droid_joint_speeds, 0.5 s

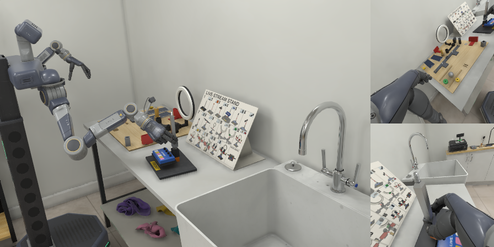R joints 83 48 -67 94 4 -72 109, 505 -579 130, 69 -12 -71, -16 -99 1, 21, tips 15 28 124, 23 64 125, 7 64 125, -10 43 56, -22 42 51. L joints 96 85 -54 110 112 -90 -2, 348 328 293, -8 -16 -98, -91 42 0, 96, tips 15 12 123, 21 -106 124, 4 -106 125, -13 -107 122, -28 -104 102. Torso joints 540. Base. Camera -235 -2038 828, 45 82 -36, 86 -51 -8

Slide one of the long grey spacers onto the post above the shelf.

[0.01, -0.05, -0.02, -0.02, -0.04, 0.05, 0.01, 0.80, -0.004, -0.032, 0.008, 0.002, 0.016, 0.004, 0.002, 0.016, 0.006, 0.000, 0.000, 0.000, 0.000, 0.000, 0.000, 0.00, 0.00, 0.00, 0.00, 0.00, 0.00, 0.00, 0.00, 0.000, 0.000, 0.000, 0.000, 0.000, 0.000, 0.000, 0.000, 0.000, 0.000, 0.000, 0.000, 0.000, 0.000, 0.000, 0.000, 0.000, 0.000, 0.000]
